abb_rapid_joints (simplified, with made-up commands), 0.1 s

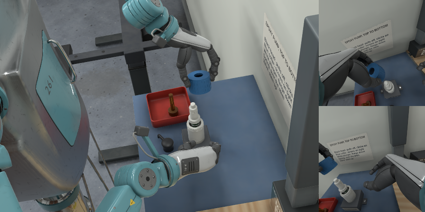R joints 14 51 -48 124 4 -36 111, 409 -107 172, 22 79 -57, 96 -26 0, 16, tips 16 25 125, 15 68 125, 6 44 74. L joints 86 29 -97 119 46 -80 117, 434 41 238, -1 -31 -95, -96 -26 9, 45, tips 15 -16 124, 21 -76 125, 4 -76 125. Torso joints 526. Camera 337 -719 955, -1 70 -72, 98 -12 -13
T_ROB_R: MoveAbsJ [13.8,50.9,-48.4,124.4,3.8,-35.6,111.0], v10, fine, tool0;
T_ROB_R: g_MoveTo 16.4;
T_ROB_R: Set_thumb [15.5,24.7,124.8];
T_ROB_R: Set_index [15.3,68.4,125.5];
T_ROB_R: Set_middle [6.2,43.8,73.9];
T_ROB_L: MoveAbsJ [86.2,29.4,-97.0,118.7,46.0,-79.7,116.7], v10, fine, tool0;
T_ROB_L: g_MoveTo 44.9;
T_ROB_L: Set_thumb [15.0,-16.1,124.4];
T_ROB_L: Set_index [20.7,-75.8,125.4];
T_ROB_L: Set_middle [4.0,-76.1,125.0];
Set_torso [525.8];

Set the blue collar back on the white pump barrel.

T_ROB_R: MoveAbsJ [13.8,50.9,-48.4,124.5,3.7,-35.8,111.0], v10, fine, tool0;
T_ROB_R: Set_thumb [15.6,24.5,124.8];
T_ROB_R: Set_index [15.3,68.2,125.4];
T_ROB_R: Set_middle [6.1,44.0,74.1];
T_ROB_L: MoveAbsJ [88.9,18.8,-99.7,115.4,50.3,-92.0,124.3], v500, fine, tool0;
T_ROB_L: g_MoveTo 29.9;
T_ROB_L: Set_thumb [16.8,-38.0,120.3];
T_ROB_L: Set_index [20.4,-62.2,123.0];
T_ROB_L: Set_middle [4.2,-69.3,123.6];
